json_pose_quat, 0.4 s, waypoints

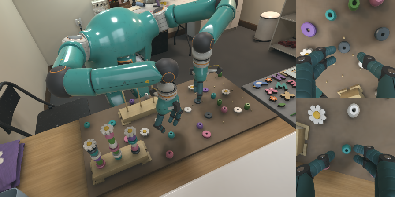R 563 -95 78, -2 0 -100, -17 98 0, 35, tips 0 -30 145, 12 23 146, -12 23 146. L 500 122 66, 0 0 -100, 74 -68 0, 41, tips 0 32 146, 12 -26 146, -12 -26 146. Base. Camera 909 -345 581, -67 35 -65, 55 83 -12
{"right": {"position": [0.563, -0.095, 0.078], "rotation": [0.011, 0.088, -0.996, 0.001], "gripper": 0.035, "thumb": [0.000, -0.030, 0.145], "index": [0.012, 0.023, 0.146], "middle": [-0.012, 0.023, 0.146]}, "left": {"position": [0.500, 0.122, 0.066], "rotation": [0.000, 0.915, 0.403, 0.000], "gripper": 0.041, "thumb": [0.000, 0.032, 0.146], "index": [0.012, -0.026, 0.146], "middle": [-0.012, -0.026, 0.146]}, "base": [0.000, 0.000, 0.000]}

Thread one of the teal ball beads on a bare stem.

{"right": {"position": [0.571, -0.091, 0.065], "rotation": [0.005, 0.094, -0.996, 0.002], "gripper": 0.033, "thumb": [0.000, -0.025, 0.145], "index": [0.012, 0.025, 0.147], "middle": [-0.012, 0.025, 0.147]}, "left": {"position": [0.499, 0.121, 0.067], "rotation": [0.001, 0.915, 0.402, 0.000], "gripper": 0.038, "thumb": [0.000, 0.028, 0.145], "index": [0.012, -0.027, 0.147], "middle": [-0.012, -0.027, 0.147]}}
